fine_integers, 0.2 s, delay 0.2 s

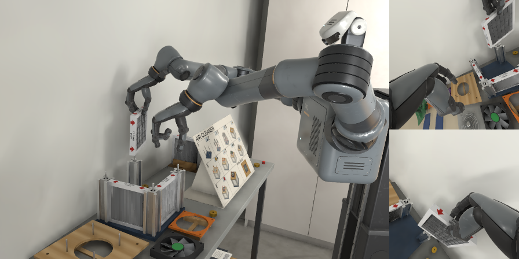R 690 -210 361, 0 0 -100, 99 -10 0, 16, tips 17 28 124, 25 60 125, 6 60 124, -14 58 121. L 560 119 354, 0 0 -100, -98 20 0, 31, tips 17 -13 124, 26 -79 125, 6 -43 74, -13 -40 67. Base. Camera 502 1084 697, -1 -96 -29, -100 0 6
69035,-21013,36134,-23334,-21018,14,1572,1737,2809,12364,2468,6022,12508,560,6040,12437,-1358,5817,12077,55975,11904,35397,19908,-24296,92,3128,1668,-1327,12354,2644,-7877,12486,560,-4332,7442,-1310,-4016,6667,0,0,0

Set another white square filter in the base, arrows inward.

73137,-13089,35118,-25803,-17935,-44,78,1786,4139,11994,2365,5191,12206,560,5845,12338,-1362,5483,11944,55949,11917,35383,19898,-24290,92,3123,1631,-1343,12355,2635,-7922,12486,560,-4367,7419,-1327,-4015,6678,-1,0,1
